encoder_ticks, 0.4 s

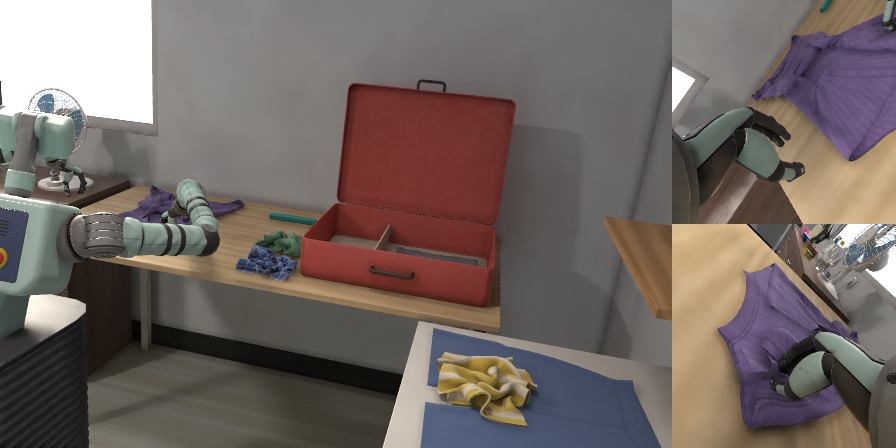R joints 81 49 -41 80 111 -84 -1, 660 -125 15, 0 0 -100, 42 91 0, 11, tips 14 31 102, 17 53 103, 4 58 104. L joints 97 75 -56 101 101 -84 61, 642 224 123, 0 0 -100, -97 25 0, 35, tips 12 -16 104, 18 -63 105, 3 -63 105. Torso joints 86. Base. Camera -1122 -1122 748, 93 22 -31, 26 -96 8
2973,2609,1587,2957,3310,1091,2032,11,14,31,102,17,53,103,4,58,104,3146,2905,1411,3200,3195,1090,2747,35,12,-16,104,18,-63,105,3,-63,105,86,0,0,2048

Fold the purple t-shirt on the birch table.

2969,2609,1586,2956,3307,1093,2029,11,13,28,103,17,52,104,4,55,104,3147,2904,1411,3200,3195,1090,2747,35,12,-16,104,18,-63,105,3,-63,105,86,0,0,2048
